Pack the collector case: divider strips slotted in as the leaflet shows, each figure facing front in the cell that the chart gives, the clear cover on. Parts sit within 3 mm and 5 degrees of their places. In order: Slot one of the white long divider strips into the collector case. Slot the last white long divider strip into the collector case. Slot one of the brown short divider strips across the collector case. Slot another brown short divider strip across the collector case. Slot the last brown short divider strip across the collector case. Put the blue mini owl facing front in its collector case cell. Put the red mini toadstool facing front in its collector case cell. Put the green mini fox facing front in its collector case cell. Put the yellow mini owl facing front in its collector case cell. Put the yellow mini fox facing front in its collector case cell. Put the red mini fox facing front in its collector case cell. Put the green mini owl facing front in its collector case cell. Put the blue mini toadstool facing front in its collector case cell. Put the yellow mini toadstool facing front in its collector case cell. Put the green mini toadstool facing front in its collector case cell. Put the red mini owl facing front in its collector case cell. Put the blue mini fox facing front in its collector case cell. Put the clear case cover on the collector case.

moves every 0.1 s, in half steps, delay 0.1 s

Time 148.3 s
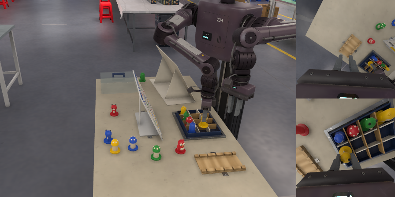C527 R575690561500600500520500598031e521589600 L583637486500600501434499575020e653555505

hold
hold
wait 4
R501502504
R501506504
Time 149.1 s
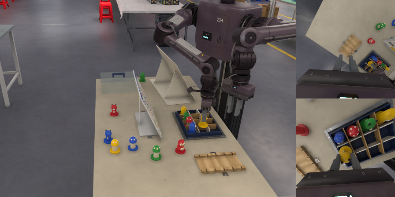C527 R575690561500600500520500598031e520589600 L583637486500600501434499575020e653555505

R503514503
R503524503
R501530502e511532501
R500532503e508542506
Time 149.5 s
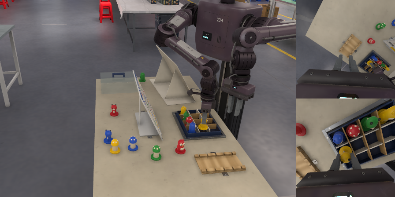C527 R575694561500600500520500598031e521591600 L583636486500600501434499575020e653555505

R498530504e507532505
R498526504498500501500
R501516502
R501508502500500500500
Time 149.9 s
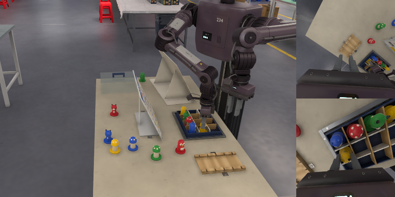C527 R575701562500600500520500598031e522597601 L583637486500600501434499575020e653555505

hold
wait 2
R500498503
hold
hold
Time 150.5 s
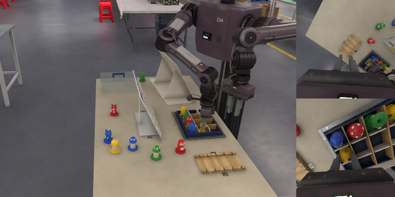C527 R575701561500600500520500598031e523598601 L583637486500600501434499575020e653555505

hold
R500500503500500500512
hold
hold
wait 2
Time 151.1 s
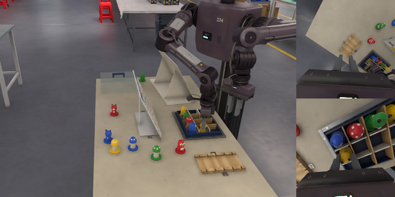C527 R575701561500600500520500598038e523598601 L583636486500600501434499575020e653555505

hold
R501496504
R501494504
R500488503
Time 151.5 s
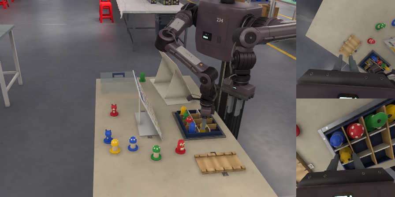C527 R575701562500600500520500598043e523598601 L583637486500600501434499575020e653555505

R500472503
R500450503500504500513
R500426503500508500500
R498408507500512500500e480452501
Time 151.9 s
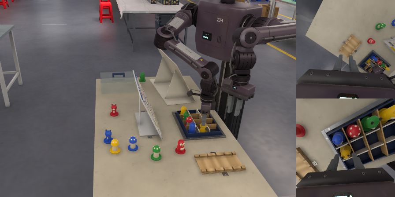C527 R575693562500600500522500597043e521595601 L583637486500600501434499575020e653555505

R489394512500516500500e479420500
R479390521500522500500e473386505
R465396536500526500500e471366522
R448408550500528500500e463380545
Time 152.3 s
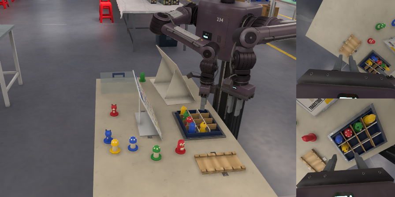C527 R571670565500600500536501593056e515577602 L583637486500600501434499575020e653555505

R431426564502528499500e447412570
R419444575502526499500e438440588
R408460577502526499500
R401472575500524500500
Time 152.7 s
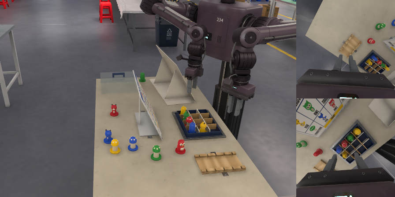C527 R555654579500600500555500584056e504556617 L583637486500600501434499575020e653555505

R396476569501524502500
R391478560501524502500
R387478550500524500500e474490620
R383480542502524499500e492474604
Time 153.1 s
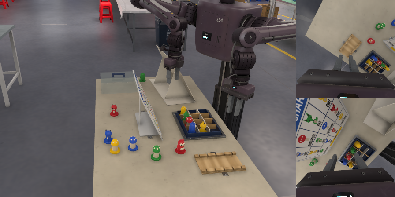C527 R531649592500600500569500572056e491554644 L583636486500600501434499575020e653555505

R380478535501524502500e502474588
R379478528501524502500e503490571
R378478523500524500500e503502556
R376480522500524500500e503504540
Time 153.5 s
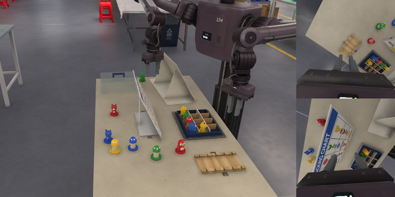C527 R504645599501600500582499558056e491550666 L583637486500600501434499575020e653556505

R376486522501524502500e501504523
R379496522500526503500e498510510
R384512521500528503500e495512497
R392532519500530500500e490522482
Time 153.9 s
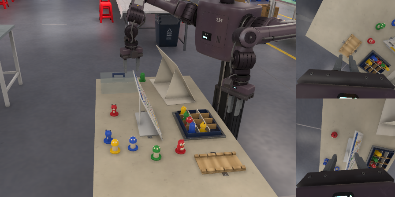C527 R477643603501600500592500540056e491551673 L583636486500600501434499575020e653556505

R408558516500530500500e485540476
R430584513501530502500e482552470
R453604509500530503500e484554466
R473612505500528503500e485568468
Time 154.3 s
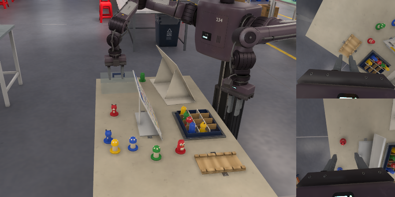C527 R457658606501600500598499518056e488559669 L583636486500600501434500575020e653555505

R489608502500524503500e489570472
R500594500498518501500
R504568499498512501500
R504544499498508501500
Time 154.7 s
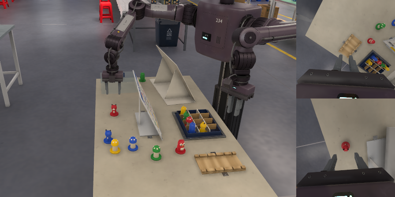C527 R454680607501600500600499502056e486572664 L583636486500600501434499575020e653556505

R503524500
R501508502500502500500
hold
hold
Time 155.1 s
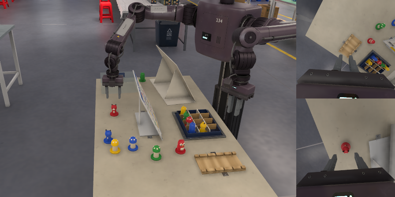C527 R455685607501600500600499499056e486576663 L583636486500600501434499575020e653556505

hold
hold
hold
R504498502
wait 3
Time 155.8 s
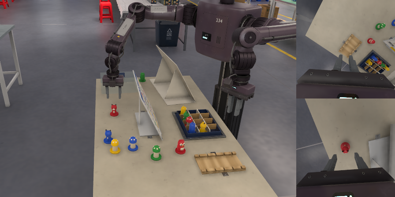C527 R455684607501600500600499499056e486576663 L583636486500600501434499575020e653556505

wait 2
R501504502
R501510502
R501524502
R500538500
R501552502
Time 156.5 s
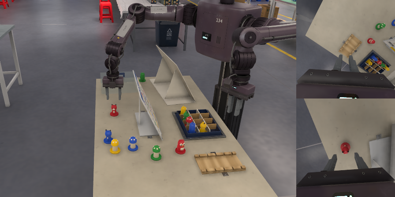C527 R455687607501600500600499499056e486578662 L583636486500600501434499575020e653556505

R500558500498500501469
R500550503
R501536502
R501520502
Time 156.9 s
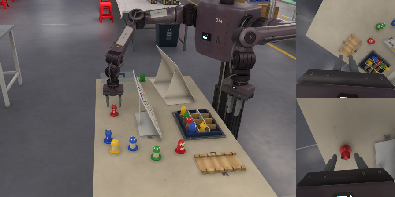C527 R455699606500600500600500499056e486585658 L583636486500600501434500575020e653556505

R503508503
R501502502
hold
hold
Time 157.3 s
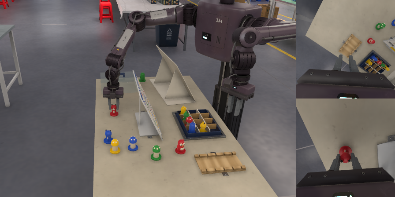C527 R455702606500600500600500499032e486587657 L583636486500600501434499575020e653556505

hold
R503500503500500500490
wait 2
R501496502
R501488502500498500500
R501468502500494500500e499478498
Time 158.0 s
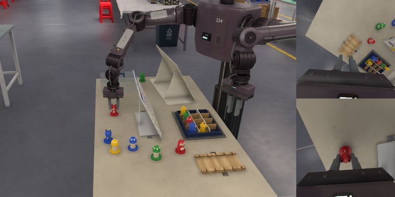C527 R455702606500600500600500499032e486587657 L583636486500600501434500575020e653556505

R501446502500488500500e498460504
R501418504500480500500e495450515
R501396504500472500500e498444525
R501380502500466500500e501436526
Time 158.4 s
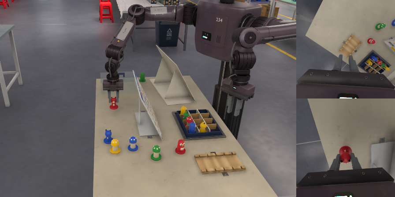C527 R455688606500600500599500511032e486578660 L583637486500600501434500575020e653556505

R503372500500464500500e504446523
R506370500500460500500
R510372499502458499500
R522374492502456499500e514434501
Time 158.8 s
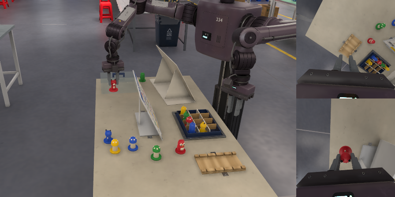C527 R455660606500600499592501540032e487565668 L583637486500600501434500575020e653555505

R540384482500452500500e516436497
R562404473501448502500e516444491
R582426464500448500500e519442479
R598454455500450500500e518448469
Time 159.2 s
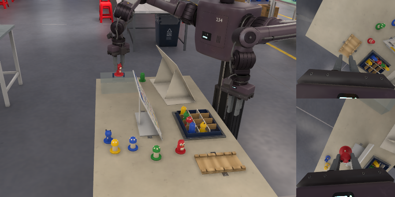C527 R466636601499600500571501571032e490551670 L583636486500600501434500575020e653556505

R607478450500454500500e511466461
R613498448502456499500e506482452
R616510445500458497500e504490444
R618516446499460498500e505496435
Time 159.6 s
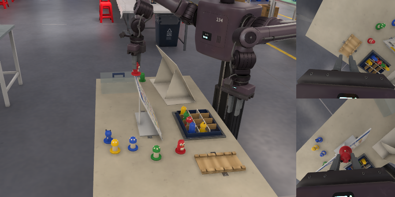C527 R490633589499600500541500591032e493543663 L583637486500600501434499575020e653555505

R618518446499462498500e508498427
R617518446499462498500e515498419
R616518448499462498500e522500412
R616518448500462500500e528502407
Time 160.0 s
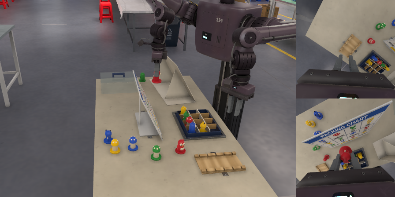C527 R516637577500600500512500599032e496541647 L583637486500600501434500575020e653556505

R616518448500462500500e536506403
R615518446499462498500e545506406
R613518448499462498500
R606516454497464500500
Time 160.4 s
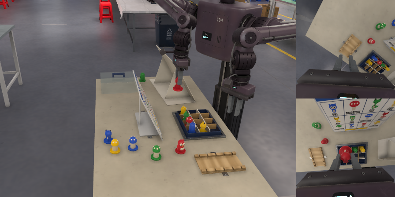C527 R542641564500600500482500598032e504542626 L583637486500600501434499575020e653555505

R594514459497468500500
R573510469499476498500e544520444
R551506480500484500500
R526502491500492500500
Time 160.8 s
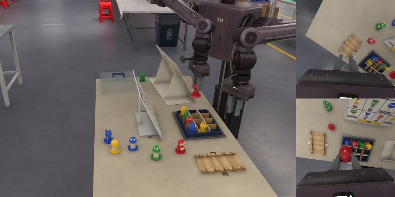C527 R561644555500600500461500592032e516545610 L583636486500600501434499575020e653555505

R509500498
R501500502499498498500
hold
hold
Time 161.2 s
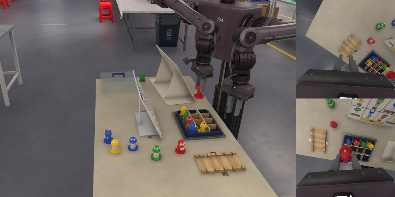C527 R563645554500600500458500591032e519546607 L583636486500600501434500575020e653555505

hold
B498500497
R501498504 B492500486
B484500471
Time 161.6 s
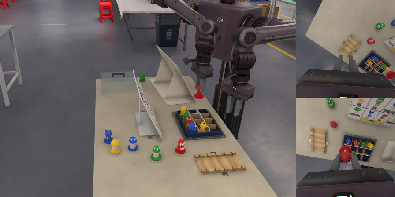C527 R563645555501600500459500591032e519546608 L582637486500600501435499576020e653555505

B476500457
B469500447
B464500438
B462500432
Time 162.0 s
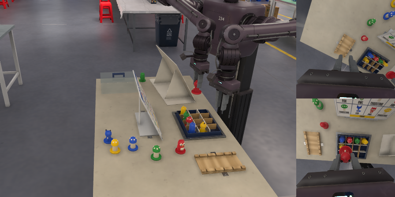C527 R562645569501600500472500596032e525546625 L572636499500600501446499584020e646555506

B461501430
B461501431
B463501435
B468501443
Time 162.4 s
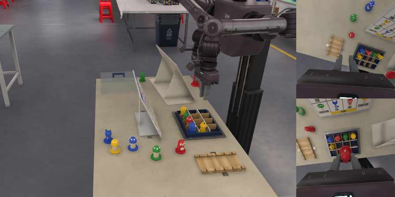C527 R565645591500600500494500600032e540546653 L559636520500600501466499594020e633555512

B474501453
B481500465
B489499479
hold
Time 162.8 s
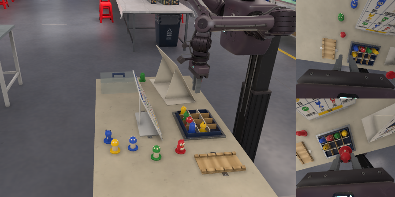C527 R570645603500600499507501600032e555546670 L554636534500600501478500598020e624555517

hold
hold
hold
hold
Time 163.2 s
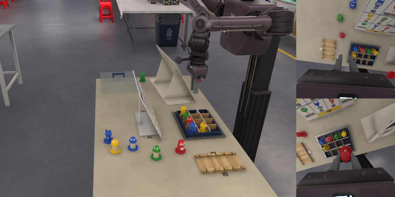C527 R569645603501600500507500600032e556546672 L553637534501600501479499598020e623555517

hold
hold
hold
hold
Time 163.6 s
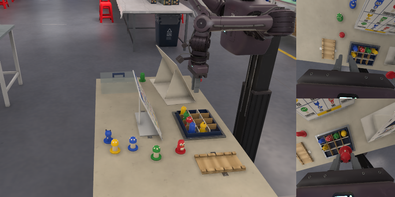C527 R569645604500600500507500600032e556546672 L554636534500600501479499598020e624555517

hold
R503502503
R503510503500496500500
R503528503500490500500
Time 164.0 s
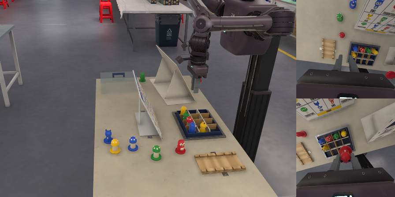C527 R569645604500600500507500600032e556546672 L553637534500600501479499598020e624555517

R501550503500486500500
R501574503499482502500
R501594503499480502500
R500602504500482500500
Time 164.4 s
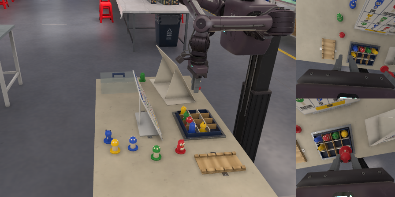C527 R569659604500600500495500600032e555551668 L553636534500600501479499598020e624555517

R500598504500486500500
R500588504497492501500e492578486
R500578504e490588498
R500562504e492576504
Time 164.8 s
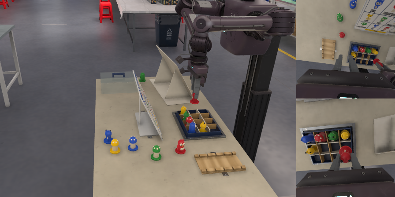C527 R569681604500600500486500599032e554566664 L553637534500600501479499598020e624555517

R500544504500500500500e497562503
R503524503e499540502
R503510503e500524500
hold
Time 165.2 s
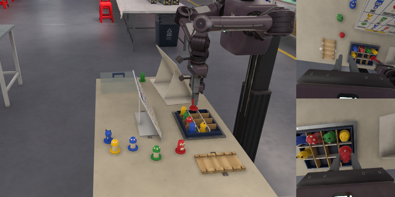C527 R569689604500600500486500599032e552580665 L553637534500600501479500598020e624555517

hold
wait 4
R501498503
R500498504
hold
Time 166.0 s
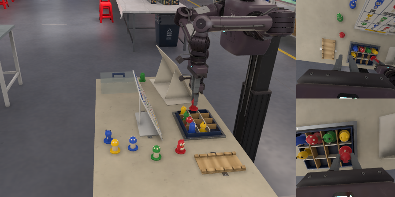C527 R569690604500600500486500599032e552581665 L553637534500600501479499598020e624555517

hold
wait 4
R502502501
R502506501e502518501
R503516503e502536501
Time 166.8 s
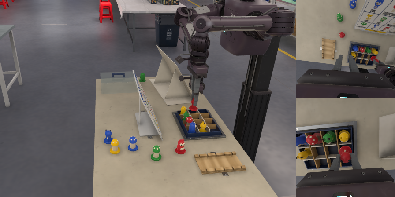C527 R569690605500600500486500599032e552581665 L553636534500600501479499598020e624555517

R501524503502500501500e504546506
R501530503e507548503
R501532503e508540501
R501530503e507538503
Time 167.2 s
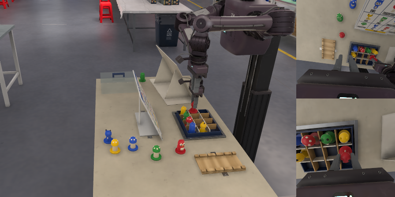C527 R569695605500600501486499599032e553590667 L553636534500600501479499598020e624555517

R502524501e507532503
R502516501
R501508503
hold
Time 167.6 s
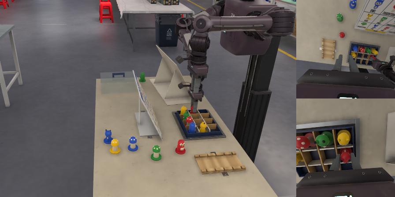C527 R569701604500600501486499599032e554596667 L553636534500600501479499598020e624555517

hold
R503500503500500500511
hold
hold
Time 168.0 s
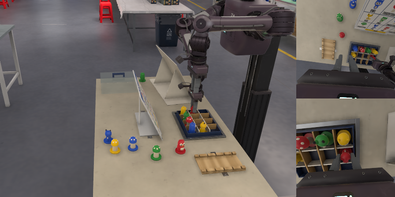C527 R569701605500600501486499599032e554596667 L553637534500600501479499598020e624555517

hold
hold
R502498501
R502496501
R501492503
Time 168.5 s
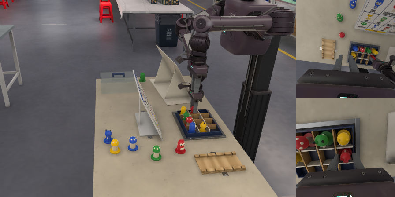C527 R569701605500600501486499599043e554596667 L553637534500600501479499598020e624555517

R501482503
R501468503
R500446504500504500513
R496424505500512500500
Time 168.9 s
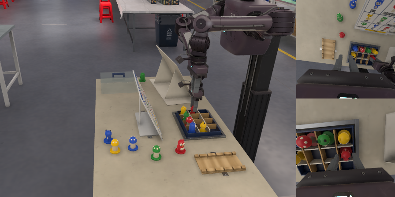C527 R569697604500600501486499599043e553594668 L553637534500600501479499598020e624555517

R488408508500520500500
R478398513500530500500e482428521
R462400522500538500500e483396522
R442410530500542500500e489388530
